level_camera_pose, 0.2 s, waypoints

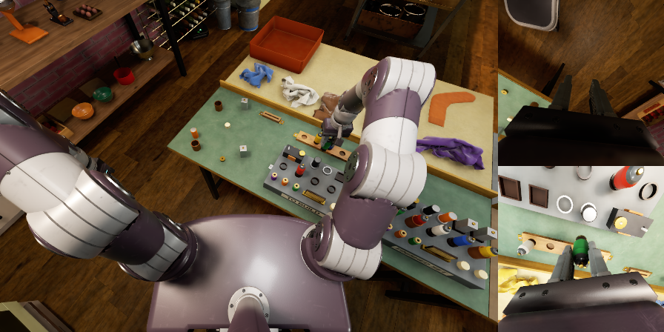R 316 693 473, 1 100 2, -100 1 7, 29. L -451 636 258, 0 100 0, -100 0 -1, 34. Base. Head 0 62. Camera 863, 0 88 47, 100 0 0
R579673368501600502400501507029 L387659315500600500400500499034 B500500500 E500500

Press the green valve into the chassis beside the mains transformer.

R570671365501600501401501517019 E496500
